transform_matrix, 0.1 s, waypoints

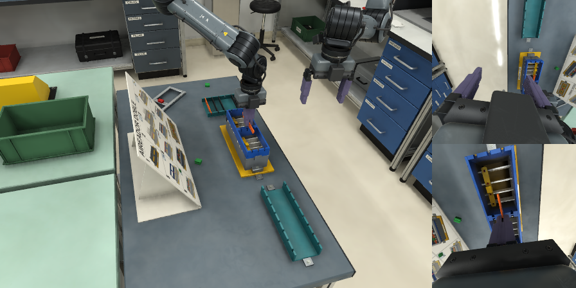R 335 -230 978, 5 1 -100, -21 98 0, 2. L 461 -53 1154, 0 0 -100, 0 -100 0, 94. Base. Camera 1167 -388 1631, -74 4 -67, 5 100 1
right matrix: -0.977 -0.208 0.046 0.335 -0.207 0.978 0.013 -0.230 -0.048 0.003 -0.999 0.978; gripper: 0.002
left matrix: 1.000 0.000 0.001 0.461 0.000 -1.000 0.001 -0.053 0.001 -0.001 -1.000 1.154; gripper: 0.094
base: 0.000 0.000 0.000

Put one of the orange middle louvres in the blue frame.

right matrix: -0.975 -0.216 0.057 0.392 -0.216 0.976 0.013 -0.220 -0.058 0.001 -0.998 0.977; gripper: 0.000
left matrix: 1.000 0.000 0.000 0.461 0.000 -1.000 0.000 -0.053 0.000 0.000 -1.000 1.154
base: 0.000 0.000 -0.001
